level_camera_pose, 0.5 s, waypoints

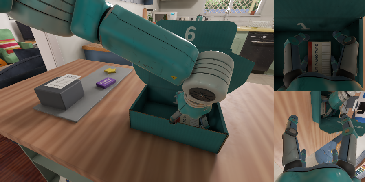R 382 87 274, -62 75 24, -24 -47 85, 126, tips 0 -73 123, 73 0 123, 0 73 123, -73 0 123. L 169 270 313, 21 82 53, 87 -41 29, 93, tips 0 53 124, 42 0 123, 0 -54 123, -55 0 123. Base. Head 20 31. Camera 1151, 0 52 85, 100 0 0
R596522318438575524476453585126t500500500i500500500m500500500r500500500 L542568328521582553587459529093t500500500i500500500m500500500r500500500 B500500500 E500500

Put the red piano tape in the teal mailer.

L542569328521582553587459529079t500501500m500510500r510500501
